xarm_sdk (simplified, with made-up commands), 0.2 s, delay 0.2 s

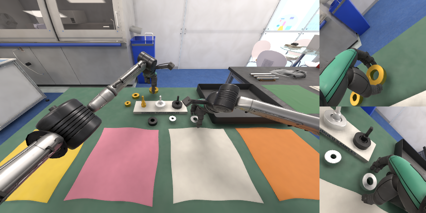R 533 -172 21, 0 0 -100, 100 -1 0, 67, tips 15 6 124, 23 87 126, 6 88 126, -10 40 66, -22 39 60. L 747 36 53, 0 0 -100, -100 1 0, 48, tips 15 -14 124, 24 -77 126, 6 -77 125, -10 -41 57, -21 -40 52. Base. Head 0 28. Camera 191 0 395, 75 0 -66, 0 -100 0
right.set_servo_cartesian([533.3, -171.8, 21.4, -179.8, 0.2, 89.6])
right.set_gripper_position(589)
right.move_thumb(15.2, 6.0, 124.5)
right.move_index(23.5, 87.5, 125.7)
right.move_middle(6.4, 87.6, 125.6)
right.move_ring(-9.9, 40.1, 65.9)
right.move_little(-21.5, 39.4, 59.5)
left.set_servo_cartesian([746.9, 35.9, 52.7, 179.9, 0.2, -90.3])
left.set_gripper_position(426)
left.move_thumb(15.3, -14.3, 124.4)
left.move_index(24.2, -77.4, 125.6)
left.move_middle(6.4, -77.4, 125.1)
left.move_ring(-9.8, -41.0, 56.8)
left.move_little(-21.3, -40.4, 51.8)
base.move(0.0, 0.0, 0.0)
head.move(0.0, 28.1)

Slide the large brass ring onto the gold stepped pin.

right.set_servo_cartesian([533.0, -171.8, 21.5, -179.8, 0.2, 89.6])
right.set_gripper_position(590)
right.move_thumb(15.3, 5.4, 124.4)
right.move_index(23.5, 87.6, 125.7)
right.move_middle(6.4, 87.8, 125.6)
right.move_ring(-9.9, 40.1, 66.1)
right.move_little(-21.6, 39.2, 58.9)
left.set_servo_cartesian([723.9, 51.5, 107.3, 179.8, 0.3, -90.3])
left.set_gripper_position(297)
left.move_thumb(17.0, -36.7, 120.4)
left.move_index(22.7, -65.6, 123.1)
left.move_middle(6.2, -65.6, 122.1)
left.move_ring(-10.0, -43.2, 55.6)
left.move_little(-21.1, -40.9, 51.4)
base.move(0.0, 0.2, 0.0)
